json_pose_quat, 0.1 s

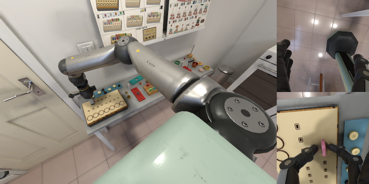R 624 -32 75, 6 -1 -100, 99 -12 6, 19, tips 0 -19 145, 23 101 130, 0 18 147, -23 101 130. L 368 366 260, 0 0 -100, 0 -100 0, 126, tips 0 76 145, 23 -74 147, 0 -74 147, -23 -74 147. Base. Head -37 51. Camera 116 -44 660, 50 -39 -77, -61 -80 0
{"right": {"position": [0.624, -0.032, 0.075], "rotation": [0.024, 0.747, 0.664, 0.020], "gripper": 0.019, "thumb": [0.000, -0.019, 0.145], "index": [0.023, 0.101, 0.130], "middle": [0.000, 0.018, 0.147], "ring": [-0.023, 0.101, 0.130]}, "left": {"position": [0.368, 0.366, 0.260], "rotation": [0.001, 1.000, 0.000, -0.001], "gripper": 0.126, "thumb": [0.000, 0.076, 0.145], "index": [0.023, -0.074, 0.147], "middle": [0.000, -0.074, 0.147], "ring": [-0.023, -0.074, 0.147]}, "base": [0.000, 0.000, 0.000], "head": [-0.651, 0.883]}

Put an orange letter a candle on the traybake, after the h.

{"right": {"position": [0.619, -0.047, 0.098], "thumb": [0.000, -0.019, 0.144], "index": [0.023, 0.103, 0.128], "middle": [0.000, 0.018, 0.146], "ring": [-0.023, 0.103, 0.128]}, "left": {"rotation": [0.000, 1.000, 0.000, 0.000]}}
